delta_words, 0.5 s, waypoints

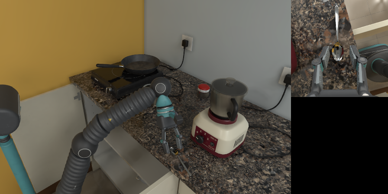R 108 618 611, 21 87 -45, -90 0 -43, 45. Camera 1561, 0 54 84, 100 -1 0

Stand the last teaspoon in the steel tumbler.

R right 5 down 15 tipaway 0
